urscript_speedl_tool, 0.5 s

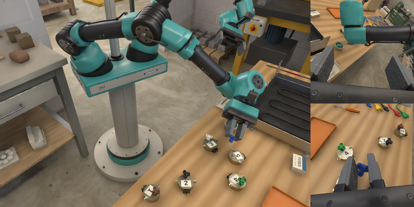R 245 519 472, -38 44 -81, -92 -30 27, 21. L 307 401 848, -18 20 -96, -92 -39 9, 94. Camera 1444, 0 64 77, 100 0 0

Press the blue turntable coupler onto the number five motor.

speedl(in_tool([-0.084, -0.059, 0.029, 0.25, -1.09, 0.52]), a=5) # right
rq_move(255) # right
speedl(in_tool([0.000, 0.000, 0.000, 0.00, 0.00, 0.00]), a=5) # left
rq_move(0) # left
